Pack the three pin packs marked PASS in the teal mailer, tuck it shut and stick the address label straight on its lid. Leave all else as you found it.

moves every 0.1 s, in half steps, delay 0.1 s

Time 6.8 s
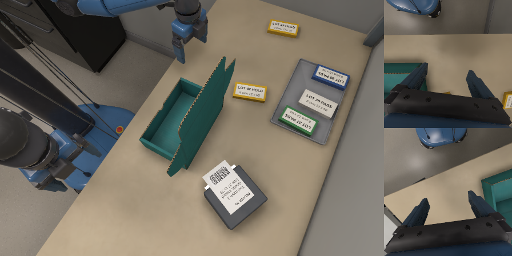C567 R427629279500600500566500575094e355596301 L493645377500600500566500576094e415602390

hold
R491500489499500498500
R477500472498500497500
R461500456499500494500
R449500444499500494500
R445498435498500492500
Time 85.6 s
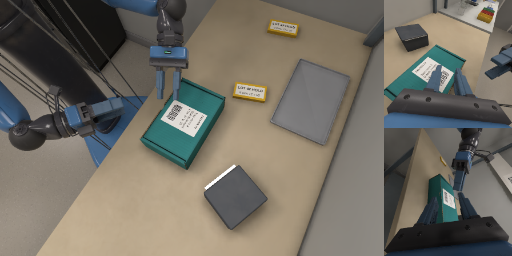C567 R446634323589520542530406482050e338602352 L477632328490553416401500512039e417609422

L501456522
L501476511
L499492503
hold
hold
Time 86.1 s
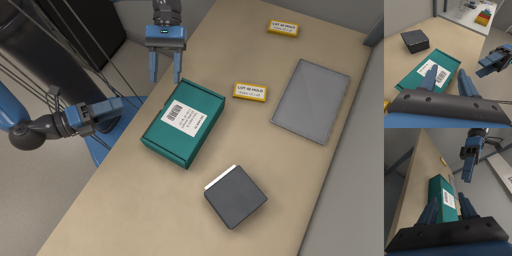C567 R446634323589520542530406482050e338602352 L477622333490553416401500512050e416609422

hold
hold
hold
hold
hold
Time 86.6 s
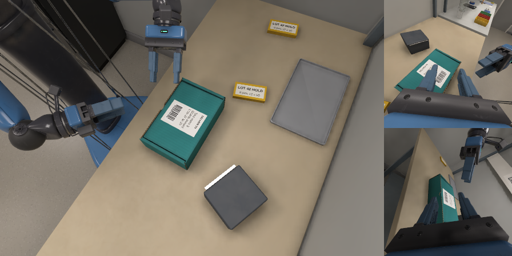C567 R446634323589520542530406482050e338602352 L476622333490553416401500512050e416609422

hold
hold
hold
hold
hold
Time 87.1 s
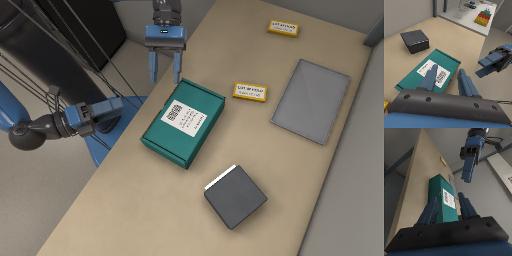C567 R446634323589520542530406482050e338602352 L476622333490553416401500512050e416609422

done
